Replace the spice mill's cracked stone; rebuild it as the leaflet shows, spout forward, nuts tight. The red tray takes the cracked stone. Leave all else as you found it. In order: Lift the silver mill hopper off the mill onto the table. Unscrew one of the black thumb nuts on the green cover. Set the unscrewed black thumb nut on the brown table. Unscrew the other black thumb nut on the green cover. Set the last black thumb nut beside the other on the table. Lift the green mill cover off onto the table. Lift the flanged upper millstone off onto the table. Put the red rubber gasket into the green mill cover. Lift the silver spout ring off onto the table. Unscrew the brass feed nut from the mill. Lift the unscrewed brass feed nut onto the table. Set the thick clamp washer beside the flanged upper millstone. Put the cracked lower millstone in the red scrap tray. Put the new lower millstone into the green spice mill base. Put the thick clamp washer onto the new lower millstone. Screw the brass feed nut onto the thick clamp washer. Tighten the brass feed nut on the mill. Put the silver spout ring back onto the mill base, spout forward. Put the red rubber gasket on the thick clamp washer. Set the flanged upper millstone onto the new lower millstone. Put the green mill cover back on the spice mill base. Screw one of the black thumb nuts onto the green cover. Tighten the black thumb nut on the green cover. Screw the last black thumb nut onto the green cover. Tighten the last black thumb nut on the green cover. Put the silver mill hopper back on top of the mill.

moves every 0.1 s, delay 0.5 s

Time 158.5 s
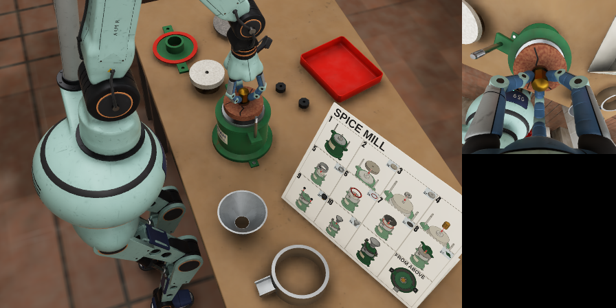C555 R506774485500600500540500408020t500483646i517512646m486509645e451646468

R500499501500449500500
R500499501500449500500
R500499501500449500500i479482485m520487487
R500499501500449500500
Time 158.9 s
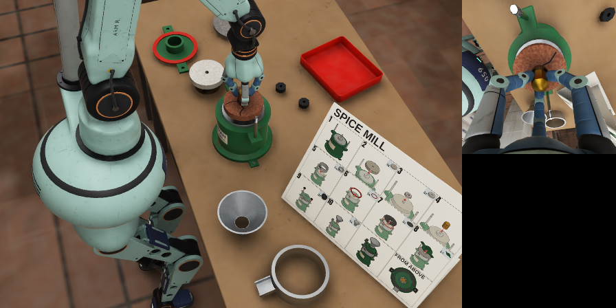C555 R506774485500600500593500463020t500483646i517512646m486509645e451646468

R499499501500449500500
R499499501500449500500
R499499502500448500500
R499499502500449500500i480481485
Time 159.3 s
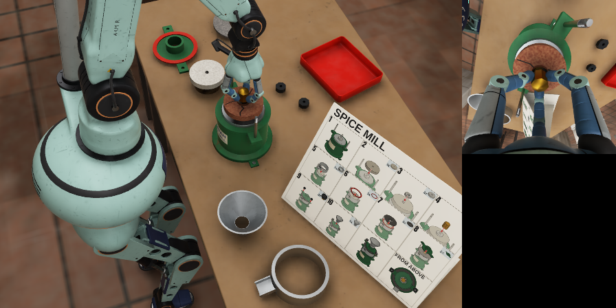C555 R506774485500600500592500539020t500483646i516512646m485509645e451646468

R499499501500449500500
R498499501500449500500
R498499501500448500500
R498499501500448500500
